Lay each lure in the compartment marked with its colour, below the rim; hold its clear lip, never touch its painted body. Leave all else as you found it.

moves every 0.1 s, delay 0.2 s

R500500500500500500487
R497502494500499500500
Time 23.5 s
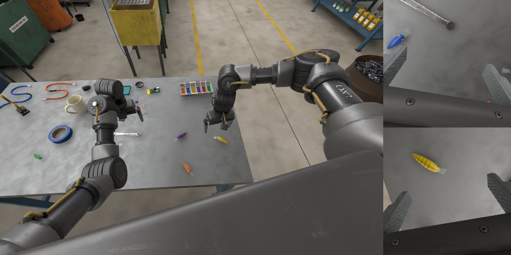C556 R530660356500600500403500474110e585568346 L423653360500600500596500526110e433618286

R491504486500497500475e492501502
R484508473500494500500e485503503
R478511463500491500482
R473514455500489500500
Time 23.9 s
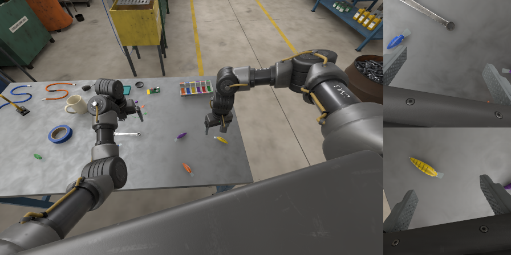C556 R528661352500600500404500471085e584569346 L423653360500600500596500526110e433618286

R470515451500489500488
R470515450500489500500e461515501
R471516449500489500488
R470515450500488500500e451512498
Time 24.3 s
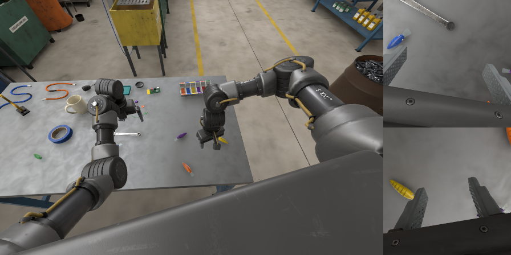C556 R516668332500600500410500456060e570576347 L423653360500600500596500526110e433618287

R470515450500488500500e448512495
R473513455500489500500e451512492
R478512461500491500500e460515489
R485508474500494500500
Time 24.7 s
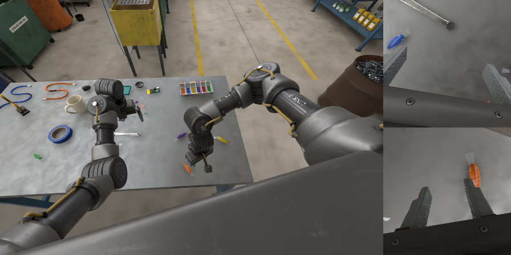C556 R505674313500600500418500442048e550581345 L423653360500600500596500526110e433618287

R493504487
hold
hold
hold
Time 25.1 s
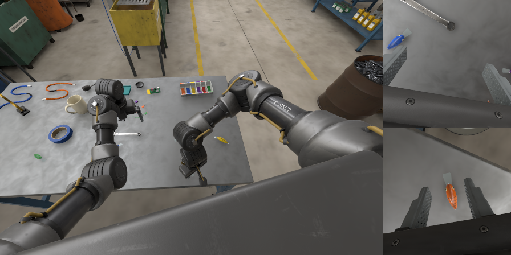C556 R501676306500600501421500438048e543584343 L423653360500600500596500526110e433618287

R500513499499500500490
R501526499499500500483
R502531499
R501523500501500500489
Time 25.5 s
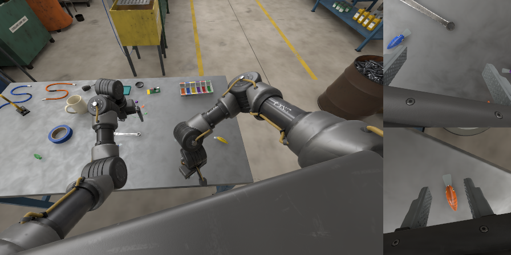C556 R501681305500600499421500438038e544588341 L423653360500600500596500526110e433618287

R500517500
R500512500
R500509500
R500506499
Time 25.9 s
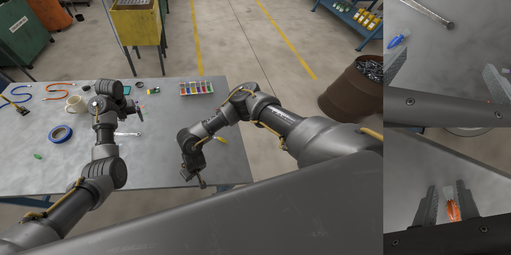C556 R501689306500600500421500438027e545593339 L423653360500600500596500526110e433618286

hold
R500501500
R500501500500500500480
hold
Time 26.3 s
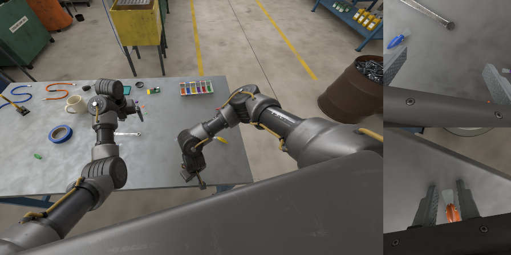C556 R501690305500600500421500438027e545594338 L423653360500600500596500526110e433618286

hold
R501501501500500500500
hold
hold
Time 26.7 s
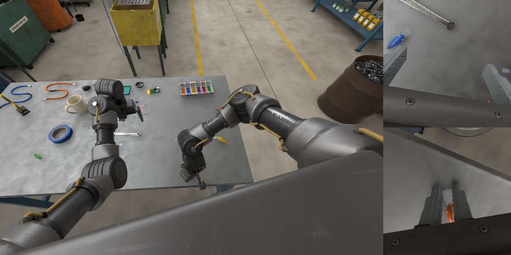C556 R501690305500600500421500438015e546594338 L423653360500600500596500526110e433618287

hold
R503491504500498500500
R504481507500496500500e501482510
R506469513500492500500
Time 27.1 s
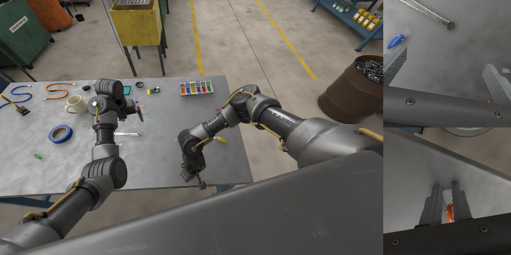C556 R501689306500600500422500438014e546594339 L423653360500600500596500526110e433618287

R508464518500487499500
R511465522500483500500
R512469525500482500500
R513473526500481500500
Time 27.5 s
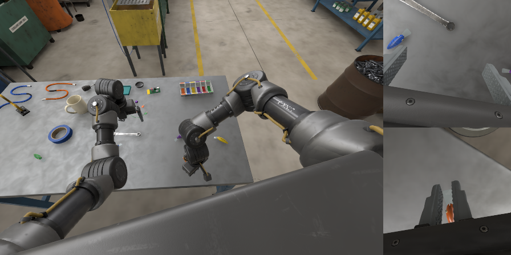C556 R504676312500600500433500426014e549581345 L423653360500600500596500526110e433618287

R513473527500481499500
R512475525500482499500
R510478522500484500500
R506486514500489500500
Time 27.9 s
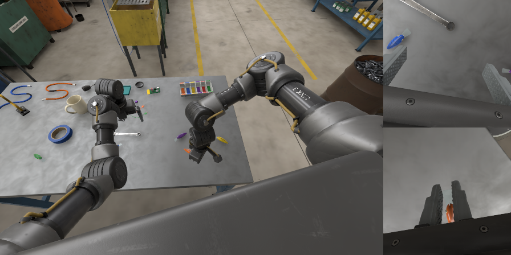C556 R509666323500600500454500411014e557570349 L423653360500600500596500526110e433618286

hold
hold
hold
R500500500 B501500503
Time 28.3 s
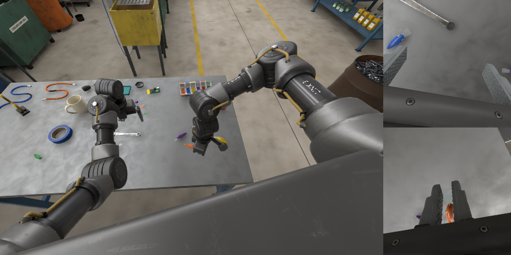C556 R511662326500600500463500407014e560566350 L423653360500600500596500526110e433618287

B503500512
B505500525
L498500500 B508500539
B511501551
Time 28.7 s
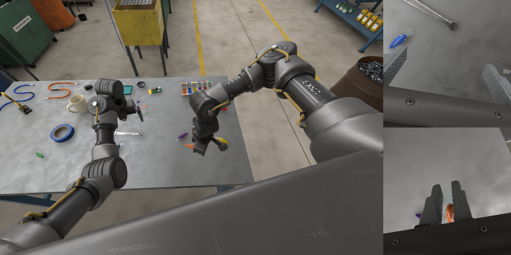C556 R510662326500600500463500407014e560566349 L423653360500600500596500526110e433618287

R497500500 L496501499 B514501561
B515501569
R499500500 B517501576
B517501580
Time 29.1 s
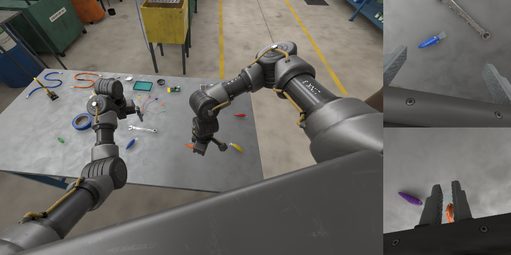C556 R511662326500600500463500407014e560566350 L423653360500600500596500526110e433618286

R499500500 B518501580
B517501579
B517501575
B515501570
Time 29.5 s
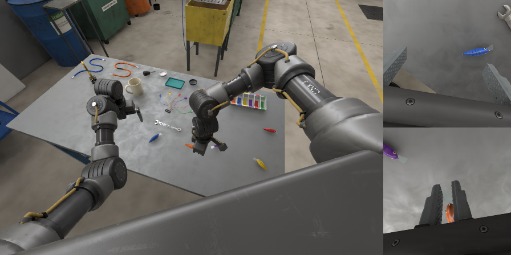C556 R510662326500600500463500407014e560566350 L423653360500600500596500526110e433618286

B513501561
B511501550
B509501538
R502499499 L502499500 B506500524
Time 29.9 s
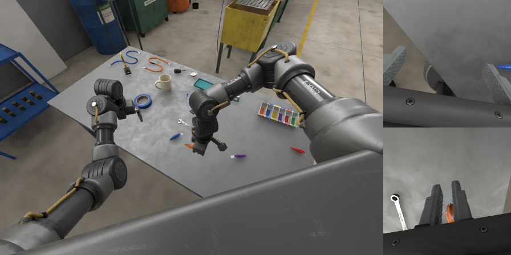C556 R511662326500600500463500407014e560566350 L423653360500600500596500526110e433618286

B502500511
R503500499 L503499501
hold
hold
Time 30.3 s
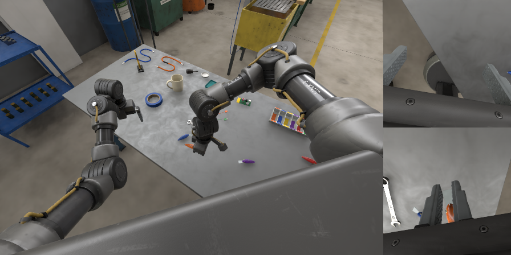C556 R511662326500600500463500407014e560566350 L423653360500600500597500526110e433618286

hold
hold
hold
hold
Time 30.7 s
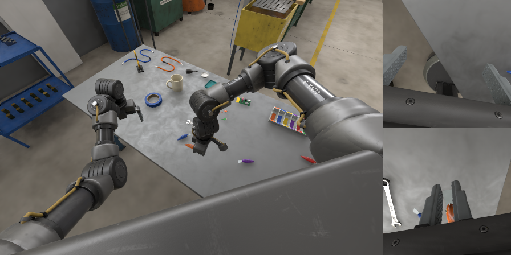C556 R511662326500600500463500407014e560566350 L423653360500600500596500526110e433618287

hold
R500502500 L500501500
R500508500e500508500 L500508500e500508500
R500516500e500517500 L500517500e500517500
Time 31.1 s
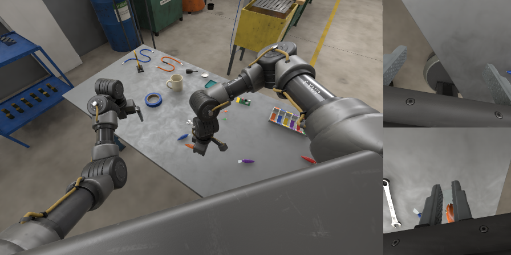C556 R511662326500600500463500407014e560567350 L423653360500600500596500526110e433618287

R500523499e500523500 L500524500e500524500
R500524500e500524500 L500523500e500524500
R500520500e500520500 L500519500e500521501
R500511500 L500512500e501514500
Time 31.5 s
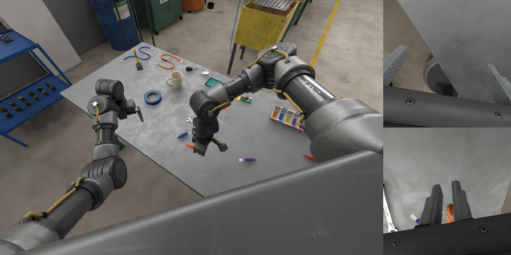C556 R511663326500600500463500407014e560567350 L423653360500600500596500526110e433618286

L500504500
hold
hold
hold
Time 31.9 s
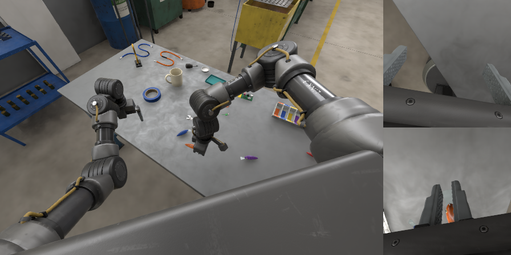C556 R511662326500600500463500407014e560566350 L423652360500600500596500526110e433618287

hold
R508498506500497499500
R519495512499494498500
R532494521499490498500
R542497526499486497500
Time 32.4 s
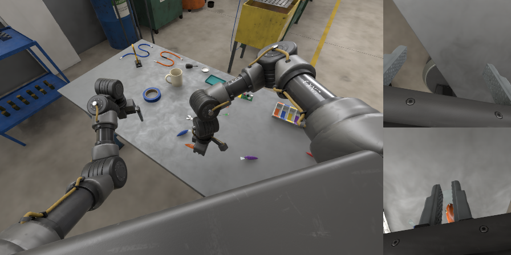C556 R512662327500600500464500407014e561566350 L423653360500600500596500526110e433618287

R548499530499484496500
R549499532499484495500e536486496
R550499533499483495500e534484495
R549500532500483495500
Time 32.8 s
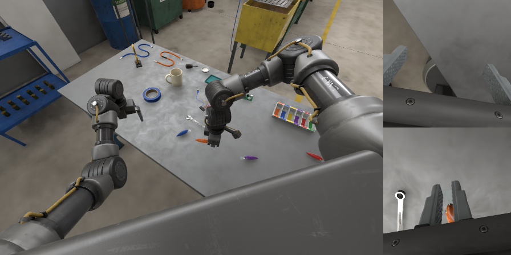C556 R527660337505600499481500402014e575562350 L423653360500600500596500526110e433618287

R550500532501483495500
R551500533501483495500
R550500533501483495500
R550500532501483495500e525491491
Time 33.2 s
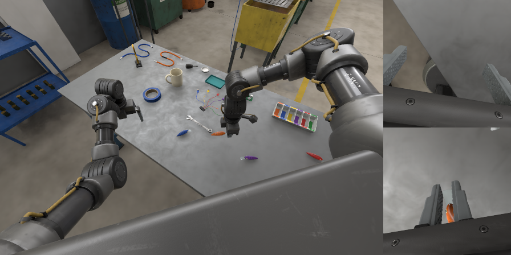C556 R549660351512599501507500400014e592556346 L423653360500600500596500526110e433618287

R550499533501483495500
R549499533502483496500e526499488
R550500532502483496500e526502487
R551500532502483496500e526501486
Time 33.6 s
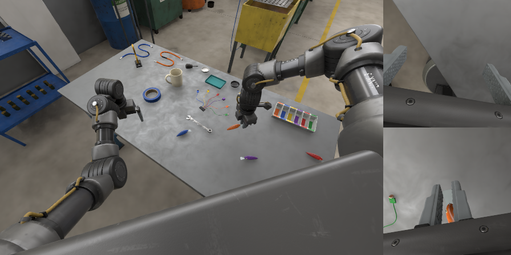C556 R567660363517598505527500404014e599553343 L423653360500600500596500526110e433618287

R551500533503482496500e524503486
R550500532503483495500e521503487
R550499532503483496500
R549499532503483496500
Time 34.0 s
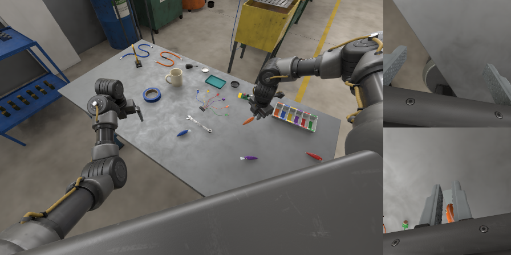C556 R590661378521597513552500415014e611555337 L423653360500600500596500526110e433618287

R548499532504483496500e516506488
R550500533504483496500
R549500533504483497500
R548501532504483498500e507511493
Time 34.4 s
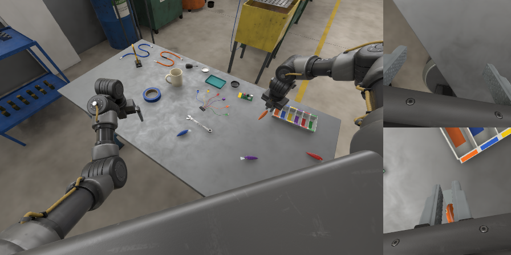C556 R607660389522595520568500427014e616555334 L423653360500600500596500526110e433618287

R541501527504485498500
R534501522503488498500
R519500514502493498500
R506500506501497499500
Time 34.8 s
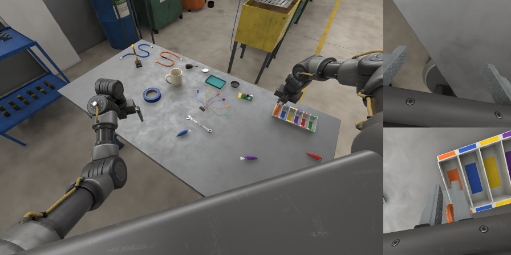C556 R628661403519593530584500446014e618561331 L423653360500600500596500526110e433618286

R498500501
hold
hold
hold
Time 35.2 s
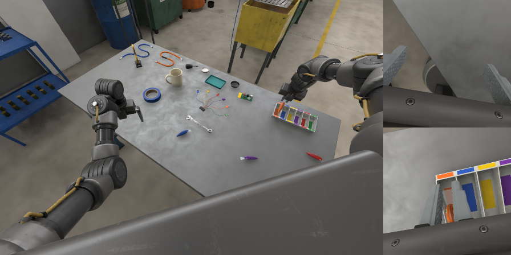C556 R631661405519593532586499449014e618561332 L423653360500600500596500526110e433618286

R499505502500499501500
R498510504
R498512503
R500512502
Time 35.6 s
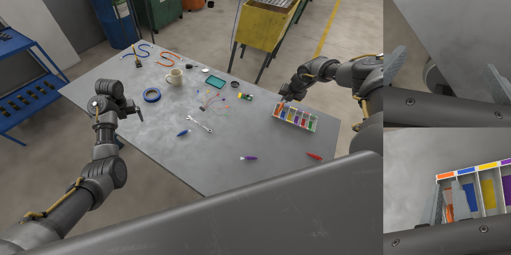C556 R631663406518593532587500450014e616563332 L423653360500600500596500526110e433618287

R500514500
R500515500
R500513499
R500509500500500500510
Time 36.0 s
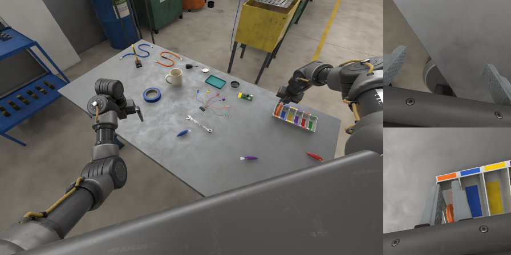C556 R631669406518593532587500450014e613568333 L423653360500600500596500526110e433618287

R499505500500500500509
hold
hold
hold
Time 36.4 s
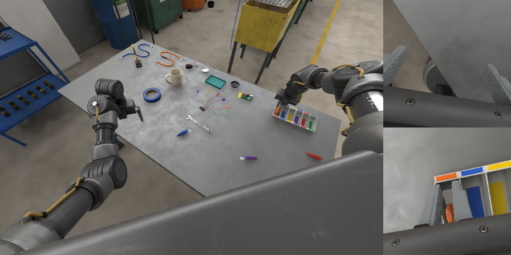C556 R631671406518593532587500450023e612570334 L423653360500600500596500526110e433618286

hold
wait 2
R503493491499505500505
R506487481498511501510
R511481467497519503500
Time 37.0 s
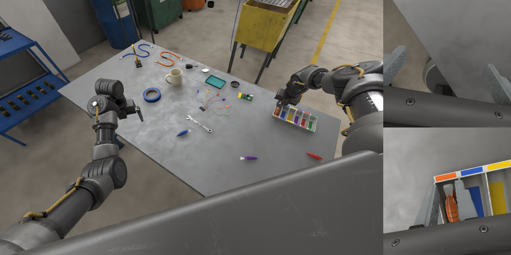C556 R631671405519593531586500448023e613569333 L423653360500600500596500526110e433618286

R514481457496525504508
R517487449496529504500
R518494445495532505505
R518499443495533506500
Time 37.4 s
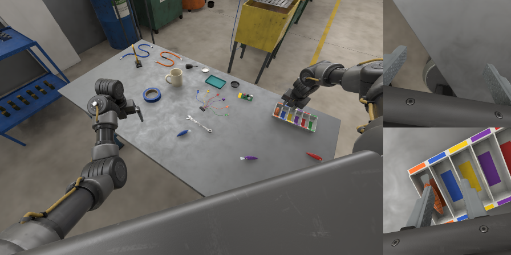C556 R636664390523595521565501424038e624562326 L423653360500600500596500526110e433618287

R518501443496533507504e525493474
R518501442497533507500
R518500442498533507500
R518500443499533507500
